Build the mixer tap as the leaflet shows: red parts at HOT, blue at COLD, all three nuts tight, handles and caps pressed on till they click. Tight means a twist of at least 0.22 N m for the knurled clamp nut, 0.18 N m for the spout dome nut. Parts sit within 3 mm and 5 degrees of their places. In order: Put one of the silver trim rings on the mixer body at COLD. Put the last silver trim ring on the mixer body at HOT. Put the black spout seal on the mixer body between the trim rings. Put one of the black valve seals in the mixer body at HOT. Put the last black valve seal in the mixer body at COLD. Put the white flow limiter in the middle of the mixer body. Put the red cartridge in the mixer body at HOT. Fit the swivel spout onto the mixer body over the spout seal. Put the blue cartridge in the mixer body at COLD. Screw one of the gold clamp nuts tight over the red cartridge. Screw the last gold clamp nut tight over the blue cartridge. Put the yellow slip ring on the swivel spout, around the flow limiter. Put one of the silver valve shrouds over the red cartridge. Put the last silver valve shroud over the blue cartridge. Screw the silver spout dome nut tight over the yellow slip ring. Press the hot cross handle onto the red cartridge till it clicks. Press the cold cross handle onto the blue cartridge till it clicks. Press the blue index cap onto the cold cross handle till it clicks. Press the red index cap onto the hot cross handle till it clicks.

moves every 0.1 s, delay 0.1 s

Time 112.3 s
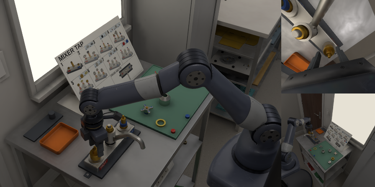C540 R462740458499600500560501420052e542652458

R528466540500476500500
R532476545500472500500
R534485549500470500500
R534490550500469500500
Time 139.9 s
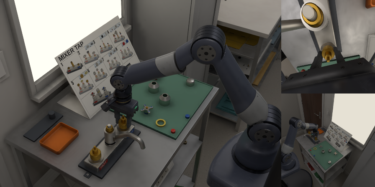C540 R484750494499600500418499557039e552645474

R501499501500555500500
R501499500500556500500
R501499500500556500500
R501499500500555500500
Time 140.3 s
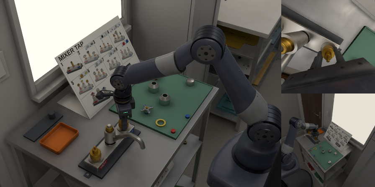C540 R484750494499600500498500600039e552645474

R502499500500555500500
R502499500500556500500
R501499500500555500500
R501499500500555500500
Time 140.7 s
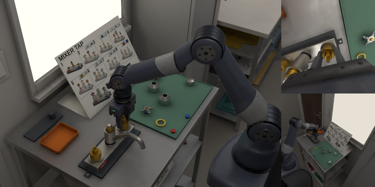C540 R484750494499600500565500576039e552645475

R501499500500554500500
R501499500500554500500
R501499500500549500500
R501499500500543500500
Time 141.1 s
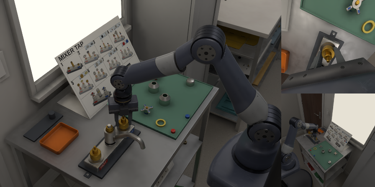C540 R484750494499600500600501505039e552645475

R501499500500540500500
R501499500500540500500
R501500500500541500500
R501500500500539500500
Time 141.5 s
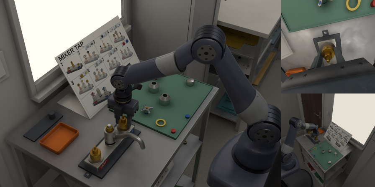C540 R484750494499600500582500442040e552645475

R501500500500525500500
hold
R501499500500503500500
hold
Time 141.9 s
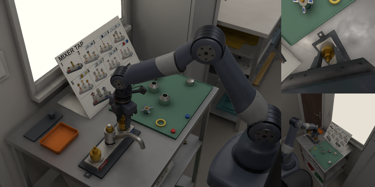C540 R484750494499600500568500427039e552645475

R501499500500504500500
R501499500500515500500
R501499500500524500500
R501499500500519500500
hold
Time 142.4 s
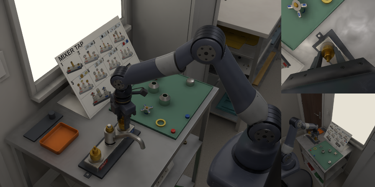C540 R484750494499600500553500415040e552645474

hold
hold
R502499501500514500500
R502499501500525500500
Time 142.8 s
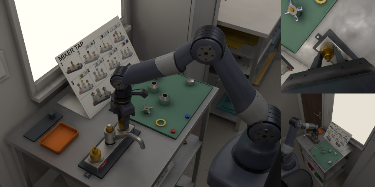C540 R484750494499600500548501412039e552645474

R501499500500519500500
hold
hold
R501499500500501500512
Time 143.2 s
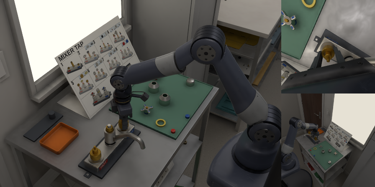C540 R484750494499600500526500403039e552645474

hold
hold
hold
R501498500
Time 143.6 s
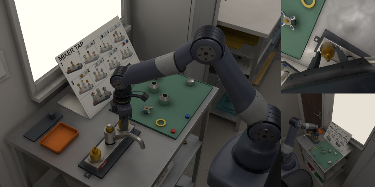C540 R484750494500600500525500403051e552645474

R502489500
R503480501500497500504
R512481504500488500500
R522487508500478500500
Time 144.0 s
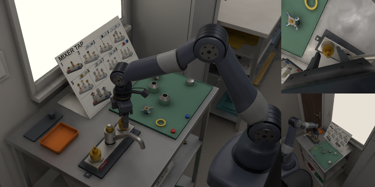C540 R486744494500600500533500406055e556642474

R532494511500469500500
R538499513500463500500
R541503514500460500500
R540506514500460500500
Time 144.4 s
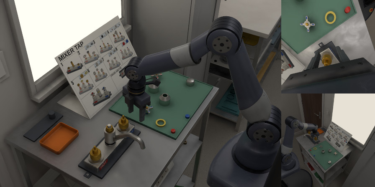C540 R501743500499600501576501435055e566636475

R540511514500460500500
R538514513500462499500
R534516512500466499500
R528518510500471500500
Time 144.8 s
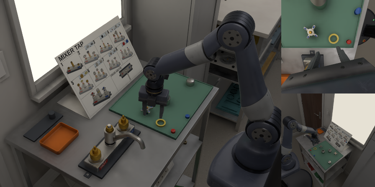C540 R515749505499600501598501480055e571634476

R519518507500481500500
R511515503500490499500
R505509501
R502503500500499500500
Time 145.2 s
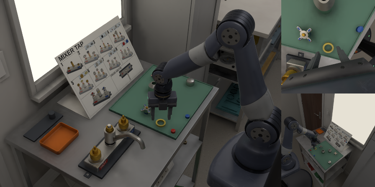C540 R522756507500600500600500505055e572634479

hold
hold
R500508501
R500516501
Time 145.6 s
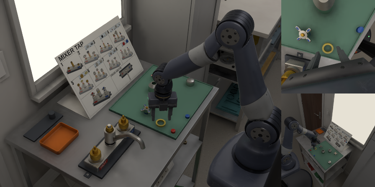C540 R522756507499600500600501505055e571635479

R500515500
R500509500
R501504500
R501501500
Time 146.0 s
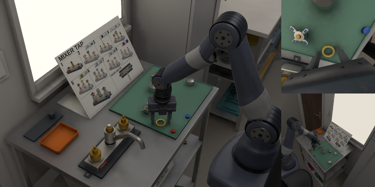C540 R522762507500600500600500505055e567637482

hold
R501500500500500500473
hold
hold
hold
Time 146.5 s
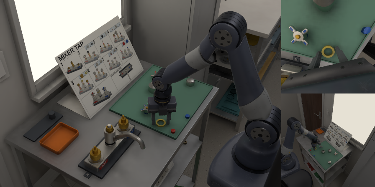C540 R522763507500600500600500505045e567637482

hold
hold
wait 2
R496486497500498500500
R489473492500496500500
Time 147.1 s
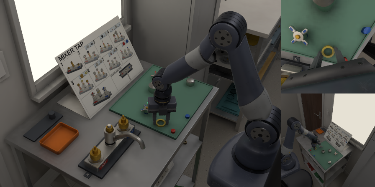C540 R522763507500600500600500505041e567637482

R477465484500492500500
R467463478500489500500
R461463474500486500500
R458465472499485500500
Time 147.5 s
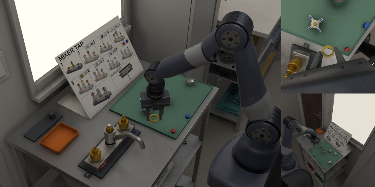C540 R513749501500600501599500516041e570634475

R457468471499485500500
R456470470499484500500
R456473470500484500500
R456476471500485501500
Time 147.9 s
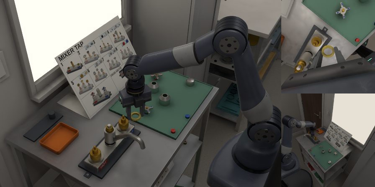C540 R493734488500600500592500539041e565636470

R460482473500486501500
R467489477499488500500
R476499484499491500500
R487506492500495501500
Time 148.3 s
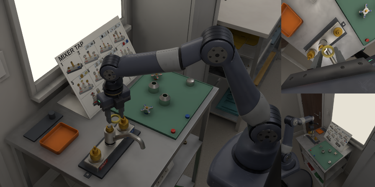C540 R476726476500600500582499557041e555641466

R495505497500498501500
hold
hold
hold
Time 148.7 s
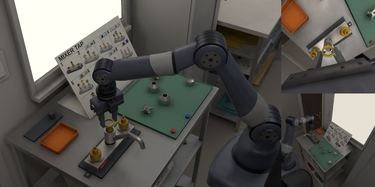C540 R472728474500600500579500561041e552644465

hold
hold
R502499501
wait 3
R501501500
R501504500
R502510500
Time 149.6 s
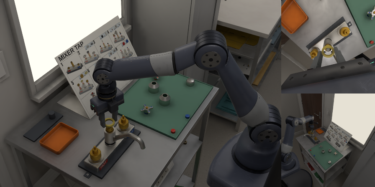C540 R472728474500600500579500561041e552644465

R502514501
R501515501
R501512500
R501509500
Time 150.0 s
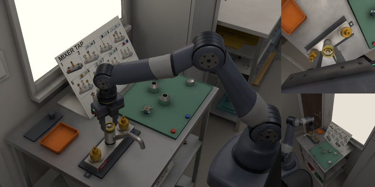C540 R472735474500600500579500561041e550645465

R502505500
R502503501
hold
hold
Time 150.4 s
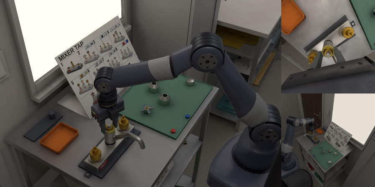C540 R472736474499600500579500561041e550646465

R502502500500500500513
hold
hold
hold
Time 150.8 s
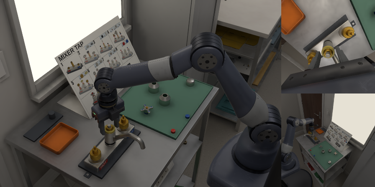C540 R472737474499600500579500561054e550646465

R501490501
R502477502
R508470509500499500500
R519473522500497500500
